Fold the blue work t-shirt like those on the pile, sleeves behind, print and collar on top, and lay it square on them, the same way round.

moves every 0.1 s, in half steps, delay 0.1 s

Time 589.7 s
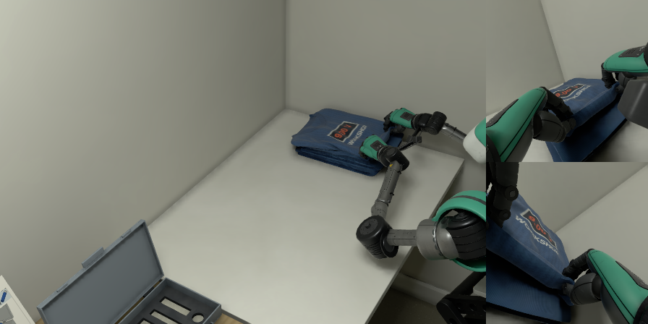C534 R624791722485584552432453556000t511543623i522557625m504560626r487552622l472553609e718789645 L603791687509579560555547431000t520456623i521441627m504445625r488450619l472449609e581778561

R509498494 L509498493
R513498494 L513500490
R515498494 L515500490
R515500492 L515500492
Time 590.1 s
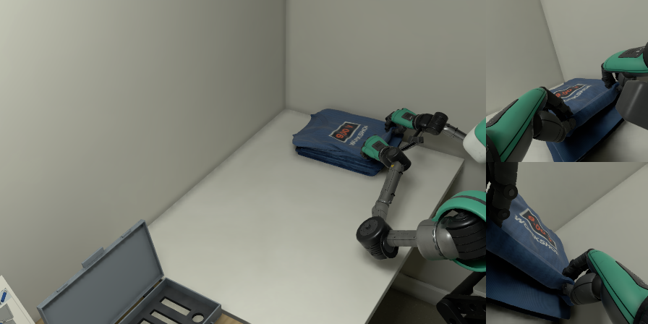C534 R625791721485584552432453557000t511543623i522557625m504560626r487552622l472553609e719789644 L605791686509579560555547431000t520456623i521441627m504445625r488450619l472449609e581779561

R513502492r500499500e516496499 L511500492
R509500494t507524488i497484493m501488495r500501500l500501500 L509500494t499476488i499520492m500508496r500498501l500498500
R507500495t505507497i498494497m501494497r500504500l500505500 L507500495t497493497i499510496m500502498r499495502l499495500
R508500497t504493502i499502500m500499499r500507500 L507500495t495508502i499500499m500497500r499491502l500493500
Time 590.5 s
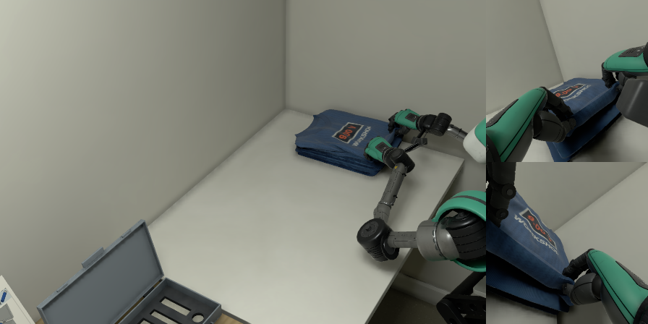C534 R628791720485584552433453557000t511543623i522557625m504560626r487552622l472553609e723788644 L607791685509579560555547431000t520456623i522441627m504444625r488449620l472448609e581780560

R508500497t505493502m500499499l500506500 L507500495t494507502i499502499m500499500r500495501l500494500
R507498495t504490501i500505500m500503499r500507500l500507500 L507500495t495511501i500496499m500494500r500493500l501493500
R507498495t502494500i501502500m500501499r500502500l500504500 L507498495t497505500i500499499m500498500r500498500l501496500
R507498495t501493500i500506500m500505500r500505500l500507500 L507498495t500507500i500494500m500494500r500494500l500493500
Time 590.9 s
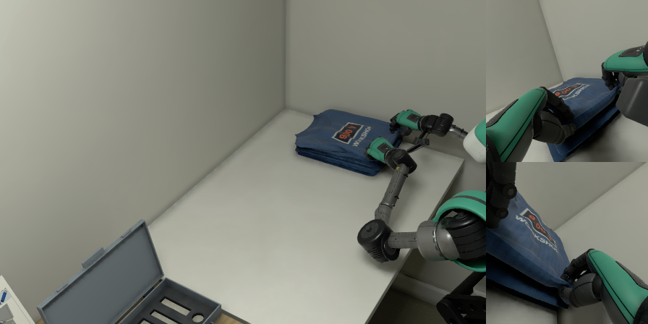C534 R629791719486584552433453557011t515534625i521560625m504560625r487560622l472561609e724788643 L609791684509579560555547431009t515465625i521441626m504441625r488441621l472440609e582781560

R507498495t499498500i500502500m500503500r500503500l500503500 L509496494t501501500i500498500m500498500r500498500l500497500
R509496494t499496500i500505500m500506500r500506500l500506500 L509496494498500502500t501505500i500494500m500494500r500494500l500493500
R511492492t499499500i500502500m500503500r500503500l500503500 L509492494t500501500i500498500m500498500r500498500l500498500e494494501
R510486488t500495500i500505500m500505500r500505500l500506500 L511486490t500506500i500494500m500494500r500494500l500494500e492494499
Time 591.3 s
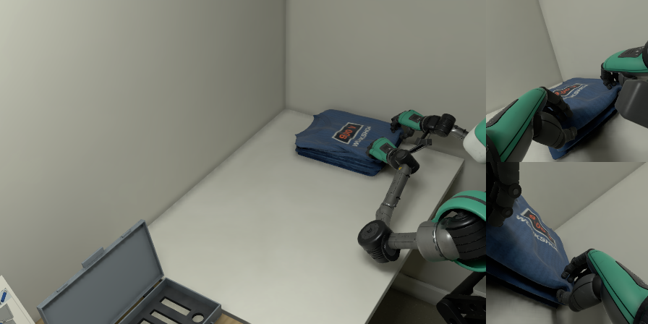C534 R631791718486584552433453557022t515528625i521564625m504565625r487565622l472567609e726788643 L610791683508580560555547430019t515470625i521437625m504436625r488436621l472434609e582781560

R510482484t500498500i500502500m500502500r500502500l500502500 L512480486t500502500i500498500m500499500r500498500l500498500e493496497
R512472484t500496500i500504500m500504500r500504500l500504500 L511472482t500505500i500495500m500495500r500495500l500495500e493494497
R516462483i500503500 L513462482m500497500
R515452481 L515452481500502500500
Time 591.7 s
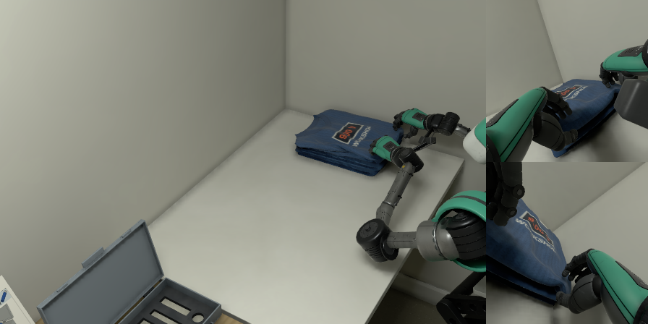C534 R633787715485584552433453557030t515525625i521569625m504569625r487569622l472572609e729787643 L612787680508580560554547430028t515475625i521432625m504431625r488431621l472429609e581780560

R515448479 L517448481
R515450481 L515450481
R514458484 L514458484
R509474491 L509474491
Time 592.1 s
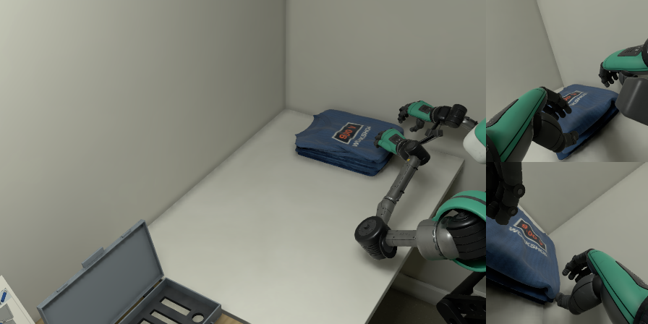C534 R636777711485584553433453557034t515523625i521571625m504571625r487571622l472574609e731784644 L615777676508580560554547430033t515477625i521429625m504429625r488428621l472426609e579778561

hold
hold
L500500500
Rt500497500i500502500m500502500r500502500l500502500 L500498498t500502500i500498500m500498500r500498500l500498500
